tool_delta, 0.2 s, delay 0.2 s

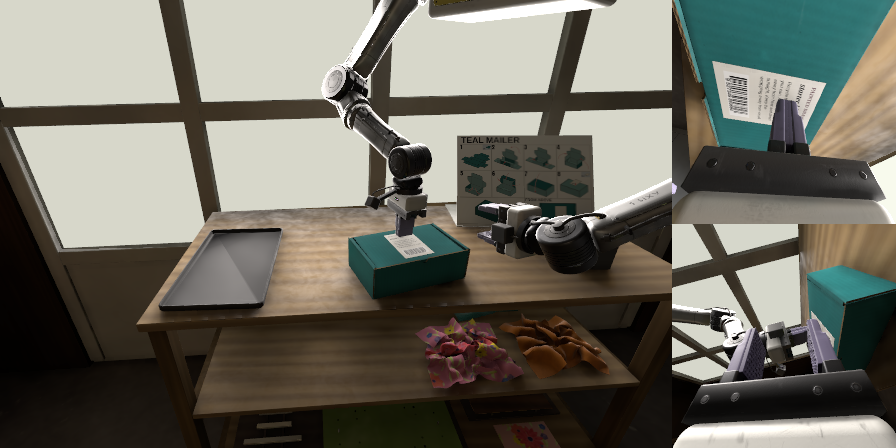R 321 305 644, -32 18 93, 5 98 -17, 50. L 162 369 737, 0 100 -1, -33 0 95, 0. Base. Camera 480, -1 43 90, 100 2 0

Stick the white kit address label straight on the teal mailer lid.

R500500499500500500500 L499481519500500500500 B500500500
